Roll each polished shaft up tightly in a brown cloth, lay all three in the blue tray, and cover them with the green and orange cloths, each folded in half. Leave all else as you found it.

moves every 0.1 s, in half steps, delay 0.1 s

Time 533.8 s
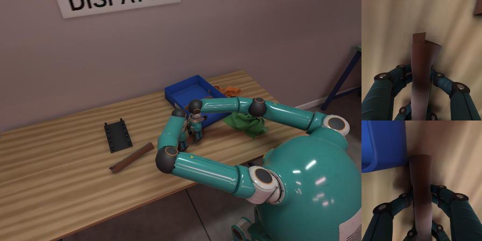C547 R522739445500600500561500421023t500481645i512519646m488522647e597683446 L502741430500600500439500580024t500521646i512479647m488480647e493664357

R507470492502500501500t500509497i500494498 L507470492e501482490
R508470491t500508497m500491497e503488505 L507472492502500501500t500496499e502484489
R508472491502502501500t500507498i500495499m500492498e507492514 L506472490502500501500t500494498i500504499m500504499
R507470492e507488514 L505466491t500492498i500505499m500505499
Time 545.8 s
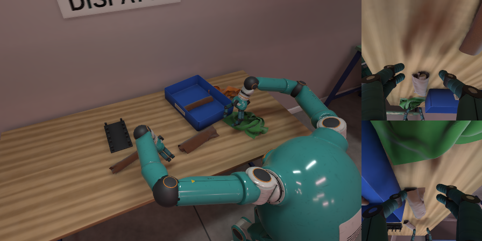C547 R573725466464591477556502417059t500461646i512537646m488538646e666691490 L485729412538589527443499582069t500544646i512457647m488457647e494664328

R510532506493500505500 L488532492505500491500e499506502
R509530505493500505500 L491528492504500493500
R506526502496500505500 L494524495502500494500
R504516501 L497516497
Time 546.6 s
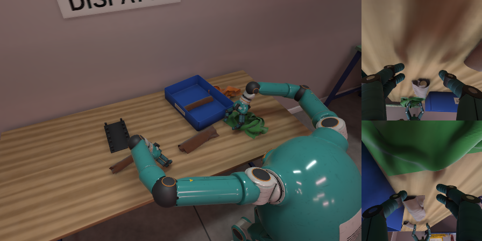C547 R575732467460588474556500417059t500461646i512537646m488538646e671696489 L483736410543585530443500582069t500544646i512457647m488457647e493666329

R493478496504498495500t500487500i500513500m500512500 L506484505496500505500t500510500i500490500m500490500
R487470494505500494500t500485500i500515500m500515500 L509478505495500506500
R487470491505500494500 L510476506496500507500
R487468491508500494500m500506500 L510474506496498507500t500503500
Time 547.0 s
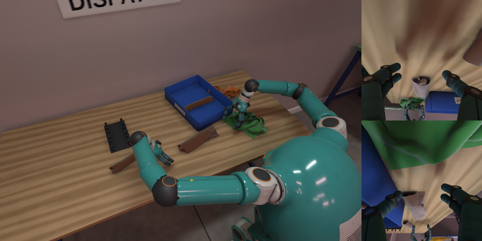C547 R573726466464590476557501418086t500448646i512551647m488551647e666692490 L485732411539588527443500582087t500553646i512448647m488448647e493665329

R484466491508500494500 L512474508493498508500
R481466488508498491500 L515474510492500509500
R478468489508498491500 L516474512492500509500
R475472486509500492500 L516476512494498510500
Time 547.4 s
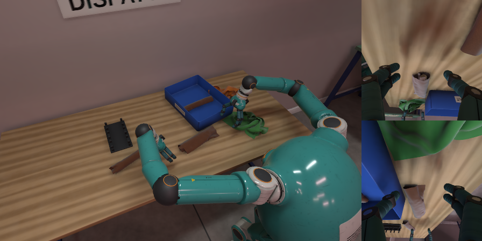C547 R569719464469593481558503418090t500446646i512553647m488553647e657686489 L488726413533591523442500582089t500554646i512447647m488448647e494662330

R474476485509500492500 L518478513494498510500
R471482482508500491500 L519482514491498511500
R468486482508500491500 L521488516491498511500
R463490481511500491500 L524492518494500510500
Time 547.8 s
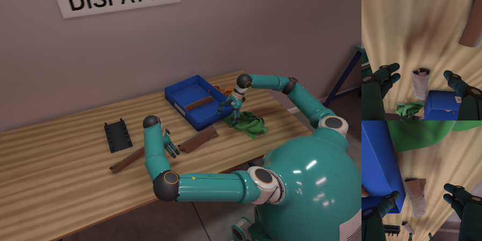C547 R563715460476596487558504418090t500446646i512553647m488553647e646681487 L492722416525595518441500581089t500554646i512447647m488448647e494661332

R460490478511500491500 L525494520494500510500
R457492476509500489500 L527496521492500509500
R453492477508500491500 L530498524492500509500e501488533
R452494476508500491500 L533498526492500509500
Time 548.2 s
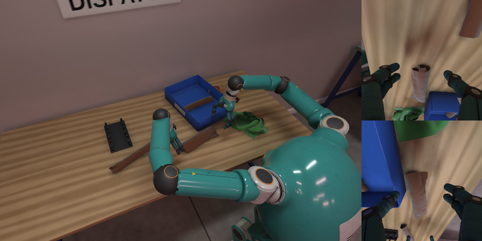C547 R554713455483598494558505419090t500446646i512553647m488553647e632676481 L497721421518597513441500581089t500554646i512447647m488448647e494659338

R452494476508500491500 L533496526492500512500
R453496477509500492500 L533498526494500510500
R453500480509500492500 L532498528494500510500
R452504482507500492500 L527498524492500509500
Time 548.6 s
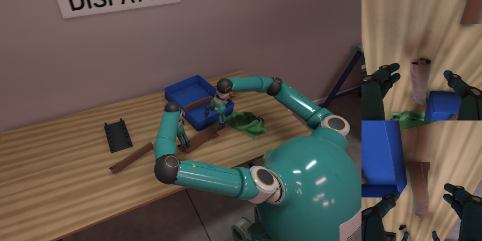C547 R544713450490599500559506419090t500446646i512553647m488553647e619673473 L504721426510599508441500581089t500554646i512447647m488448647e494657347

R448510483504500493500 L526498522492500509500
R451516486502500491500 L521500519495500509500
R458520490504500493500 L518502513495500509500
R473522495502500494500 L512506511495500506500
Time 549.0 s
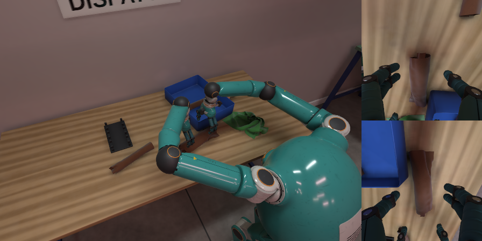C547 R534716447497600502559503419090t500446646i512553647m488553647e607672462 L509721430503600503441500581089t500554646i512447647m488448647e495656354

R484522500 L512512511
R493526502498500499500 L511520509499500502500
R496530502498500499500e497510497 L509526505499500502500
R499534502498500499500e497510500 L506528505499500502500
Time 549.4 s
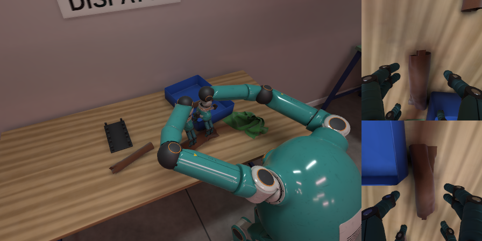C547 R532722447499600501559502419090t500446646i512553647m488553647e605674459 L511725432502600501441500581089t500554646i512447647m488448647e495657358

R499532502498500499500 L505526504499500502500
R499532502 L505526504499500502500
R500526500498500499500 L503520503
R501518498 L502512501
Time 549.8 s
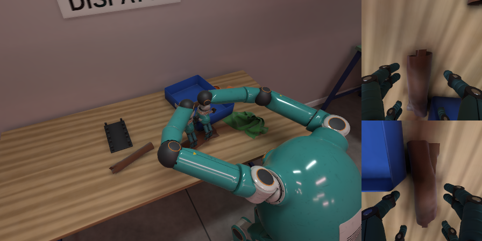C547 R532728448500600500559500419090t500446646i512553647m488553647e605678459 L512730433501600500441500581089t500554646i512447647m488448647e495659360

R500506500 L500504500
L500500500499500502500
hold
L500500500
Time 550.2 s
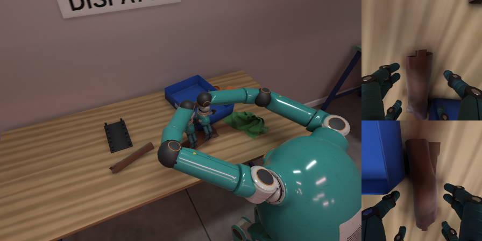C547 R532729448500600500559500419090t500446646i512553647m488553647e605678459 L512730433500600500441500581089t500554646i512447647m488448647e495659361

R500500500
R500504500 L501504498
R501508498 L501508498e500498497
R503512497 L501514498e500500500
R503516497 L501516498
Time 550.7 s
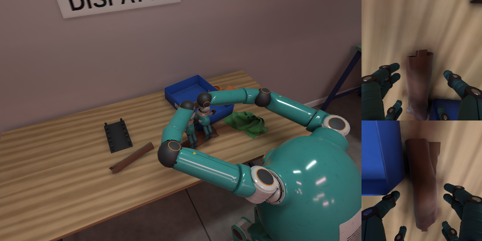C547 R532730447500600500559500419090t500446646i512553647m488553647e605679459 L512731433500600500441500581089t500554646i512447647m488448647e495659361

R501522498 L501520498
R500522500 L501522498
R501522498 L501524498
R500522500 L500522500
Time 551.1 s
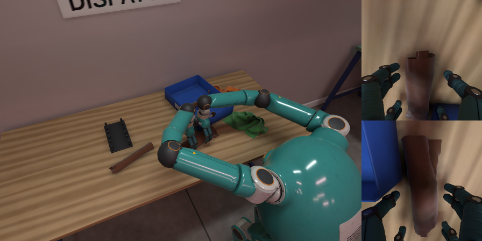C547 R532735447500600500559500419090t500446646i512553647m488553647e605682460 L512736432500600500441500581089t500554646i512447647m488448647e495661361

R500520500 L500522500
R500518500 L499520502
R500514500 L499514502
R500510500 L500510500
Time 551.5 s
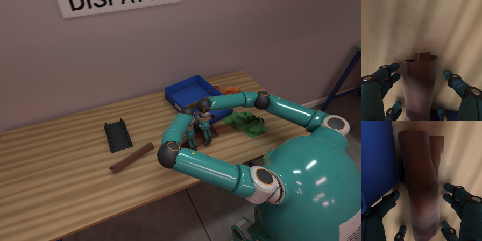C547 R532739447500600500559500419090t500446646i512553647m488553647e605684460 L512740432500600500441500581089t500554646i512447647m488448647e495663362

R500506500
hold
hold
hold
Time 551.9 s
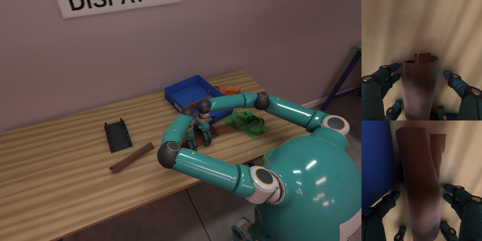C547 R532740447500600500559500419090t500446646i512553647m488553647e605684460 L512741432500600500441500581089t500554646i512447647m488448647e495663362

Rt500510500i500491500m500492500 Lt500489500i500508500m500508500
Rt500513500i500488500m500488500 Lt500486500i500512500m500511500
Ri500488500 Li500512500m500511500
Rt500506500i500488500m500488500 Li500512500m500511500
Rt500503500i500488500m500488500 Li500512500m500512500
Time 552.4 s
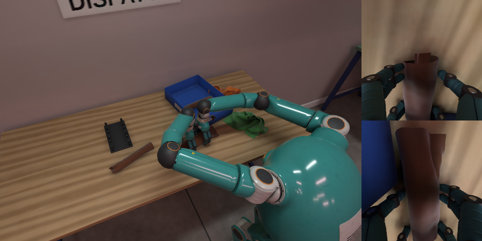C547 R532740447500600500559500419065t500458646i512540647m488541647e605684460 L512741432500600500441500581064t500541646i512460647m488459647e495663362

Rt500503500i500488500m500488500 Lt500497500i500512500m500512500
Rt500509500i500488500m500488500 Lt500491500i500512500m500512500
Rt500512500i500488500m500488500 Lt500488500i500512500m500513500
Rt500512500i500488500m500487500 Lt500488500i500512500m500513500
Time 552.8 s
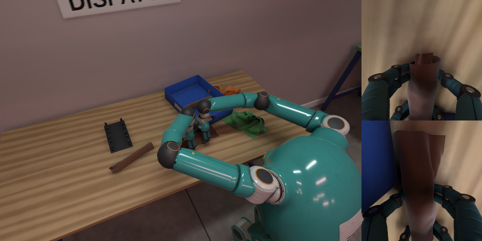C547 R532740447500600500559500419044t500466646i512526647m488527647e605684460 L512741432500600500441500581043t500534646i512474647m488473647e495663362

Rt500513500i500488500m500487500 Lt500487500i500513500m500513500
Rt500513500i500495500m500494500 Lt500487500i500506500m500506500
R500500500t500513500i500495500m500494500 Lt500487499i500506499m500507499
Rt500509497i500493498m500493498 Lt500491497i500507498m500509497
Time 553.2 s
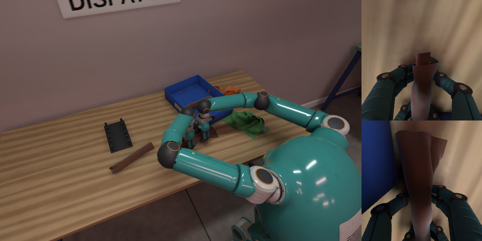C547 R532740447500600500559500419028t500475647i512519647m488519648e605684460 L512741433500600500441500581027t500525647i512482648m488479648e495663362

Rt500521491i500482494m500481493 L498502499500500500500t500479491i500518493m500520493
Rt500533484i500472489m500472488 Lt500468484i500526489m500529488
R500500500t500536482i500471487m500470487 Lt500466483i500528488m500530487
hold
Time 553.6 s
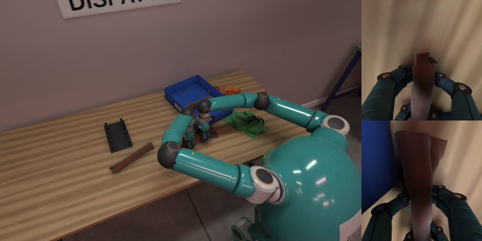C547 R532740447501600500559500419007t500486643i512511645m488509645e605685460 L512742432500600500441500581000t500507640i512496643m488492644e494663362

Rt500524487i500478489 Lt500485493i500514494m500517493
Rt500514494i500486494m500485494 Lt500490496i500510496m500512495
Rt500510496i500489496m500488495 Lt500496500i500505499m500508498
Rt500508497i500491497m500490496 Lt500497500i500504499m500507498
R500496500t500507498i500492497m500491497 L502498501t500498500i500503499m500506498
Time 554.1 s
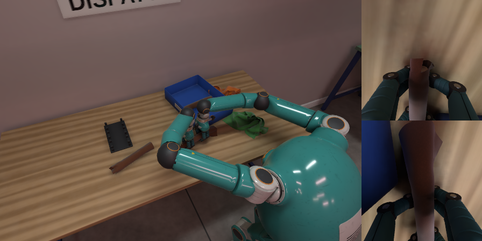C547 R532740447500600500559500419000t500491641i512506644m488506644e605685460 L512742432500600500441500581000t500509641i512495644m488492645e494663362

Rt500505499i500494498m500493498 Lt500502502i500500501m500503500
Rt500503500i500496499m500495499 Lt500505503i500497502m500500501
Rt500502500i500497499m500497499
Rt500500501i500498500m500498500 L500498500m500501500
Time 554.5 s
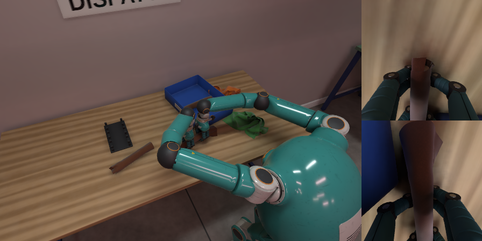C547 R532740447500600500559500419000t500489643i512506645m488506645e605685460 L512742433500600500441500581003t500513645i512494646m488492646e494663362

Ri500499500m500498500
Rt500499500i500499500m500499500
hold
Rt500501500i500499500
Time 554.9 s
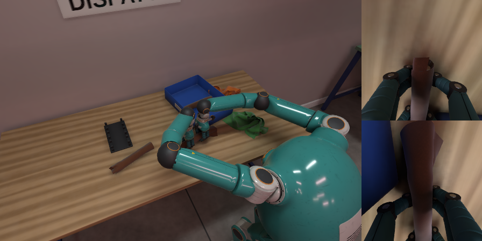C547 R532740447500600500559500419005t500486645i512508646m488507646e605685460 L512741433500600500441500581006t500515645i512493646m488491647e495663362

R499496502t500501500m500499500
L500500500
R500498500t500501500
hold
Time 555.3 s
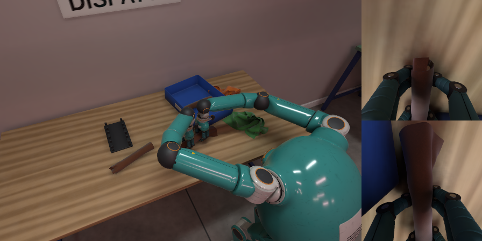C547 R532740448500600500559500419007t500484645i512509647m488508647e605684459 L512741433500600500441500581006t500515645i512493646m488491647e495663362

hold
R500498500i500499500m500499500
hold
hold
Ri500498499
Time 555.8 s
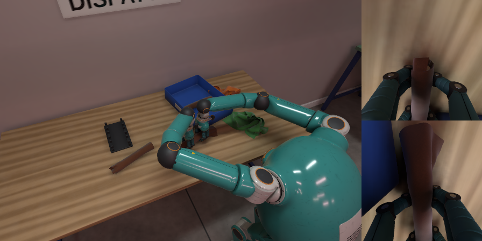C547 R532740448500600500559500419009t500483646i512509647m488509647e605684459 L512741433500600500441500581006t500515645i512493646m488491647e495663362

Rm500498499 L499500502
hold
hold
hold
